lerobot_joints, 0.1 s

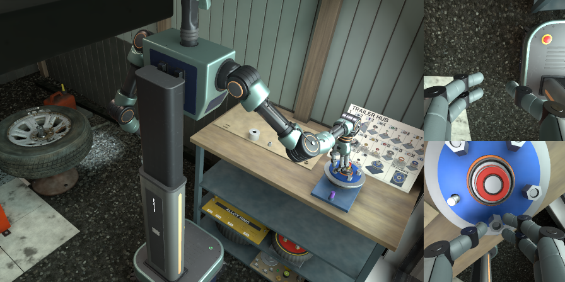R joints 7 52 80 47 -93 119, 422 -574 993, -5 -7 -100, -61 -79 8, 19, tips 0 -18 145, 12 19 147, -12 17 147. L joints -32 8 72 0 -41 89, 105 330 659, -2 12 -99, -8 -99 -12, 30, tips 0 24 145, 12 -23 147, -12 -23 147. Torso joints 886. Base. Camera -887 -794 2028, 64 45 -62, 61 -79 6
{"right_j1.pos": 7.1, "right_j2.pos": 51.9, "right_j3.pos": 79.6, "right_j4.pos": 47.1, "right_j5.pos": -93.0, "right_j6.pos": 119.4, "right_grip.pos": 15, "right_thumb_x.pos": 0.0, "right_thumb_y.pos": -18.0, "right_thumb_z.pos": 145.0, "right_index_x.pos": 11.5, "right_index_y.pos": 18.7, "right_index_z.pos": 146.7, "right_middle_x.pos": -11.5, "right_middle_y.pos": 17.3, "right_middle_z.pos": 146.9, "left_j1.pos": -32.1, "left_j2.pos": 8.3, "left_j3.pos": 72.2, "left_j4.pos": 0.2, "left_j5.pos": -41.3, "left_j6.pos": 89.5, "left_grip.pos": 23, "left_thumb_x.pos": 0.0, "left_thumb_y.pos": 24.0, "left_thumb_z.pos": 145.4, "left_index_x.pos": 11.5, "left_index_y.pos": -22.7, "left_index_z.pos": 146.7, "left_middle_x.pos": -11.5, "left_middle_y.pos": -22.7, "left_middle_z.pos": 146.7, "t1.pos": 885.9, "forward.pos": 0.0, "left.pos": 0.0, "turn_left.pos": 0.0}

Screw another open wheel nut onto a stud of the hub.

{"right_j1.pos": 3.8, "right_j2.pos": 53.8, "right_j3.pos": 82.6, "right_j4.pos": 48.8, "right_j5.pos": -89.8, "right_j6.pos": 94.3, "right_grip.pos": 17, "right_thumb_x.pos": 0.0, "right_thumb_y.pos": -19.4, "right_thumb_z.pos": 144.9, "right_index_x.pos": 11.5, "right_index_y.pos": 19.0, "right_index_z.pos": 146.7, "right_middle_x.pos": -11.5, "right_middle_y.pos": 19.6, "right_middle_z.pos": 146.8, "left_j1.pos": -32.1, "left_j2.pos": 8.3, "left_j3.pos": 72.2, "left_j4.pos": 0.2, "left_j5.pos": -41.3, "left_j6.pos": 89.5, "left_grip.pos": 24, "left_thumb_x.pos": 0.0, "left_thumb_y.pos": 24.3, "left_thumb_z.pos": 145.5, "left_index_x.pos": 11.5, "left_index_y.pos": -23.0, "left_index_z.pos": 146.8, "left_middle_x.pos": -11.5, "left_middle_y.pos": -23.0, "left_middle_z.pos": 146.8, "t1.pos": 885.9, "forward.pos": 0.1, "left.pos": 0.0, "turn_left.pos": 0.0}
